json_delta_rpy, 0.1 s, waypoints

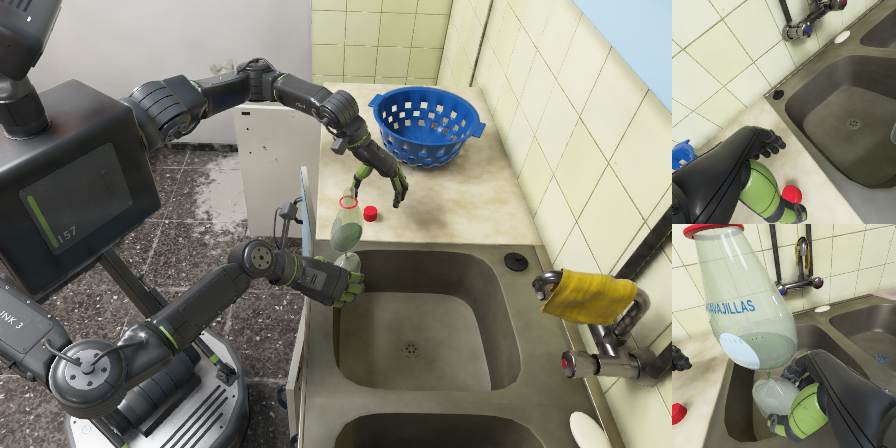R 456 274 78, -6 71 -70, 100 9 0, 43, tips 15 16 124, 20 75 125, 4 74 125, -13 70 121, -27 70 109. L 400 483 98, 2 -11 -99, -91 -42 3, 82, tips 15 2 124, 21 -95 125, 4 -95 125, -13 -96 122, -27 -95 107. Camera 774 -253 837, -38 59 -71, 82 57 3

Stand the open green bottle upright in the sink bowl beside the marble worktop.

{"right": {"position": {"x": -0.1, "y": 0.1, "z": 0.7}, "rotation": {"roll": 0.1, "pitch": 0.1, "yaw": 0.8}, "grip": 0.31, "thumb": {"thumb_x": 2.2, "thumb_y": 28.7, "thumb_z": -7.0}, "index": {"index_x": 0.5, "index_y": -16.1, "index_z": -3.2}, "middle": {"middle_x": -1.0, "middle_y": -8.0, "middle_z": -2.0}, "ring": {"ring_x": 1.1, "ring_y": -3.0, "ring_z": -0.8}, "little": {"little_x": 0.1, "little_y": -0.1, "little_z": 0.0}}, "left": {"position": {"x": 25.9, "y": -34.6, "z": 49.7}, "rotation": {"roll": -11.1, "pitch": -3.7, "yaw": -4.5}, "thumb": {"thumb_x": 0.1, "thumb_y": 0.0, "thumb_z": 0.0}, "index": {"index_x": 0.0, "index_y": -0.2, "index_z": 0.0}, "middle": {"middle_x": 0.1, "middle_y": -0.1, "middle_z": 0.0}, "ring": {"ring_x": 0.1, "ring_y": -0.1, "ring_z": -0.1}, "little": {"little_x": -0.2, "little_y": -1.8, "little_z": -0.1}}}
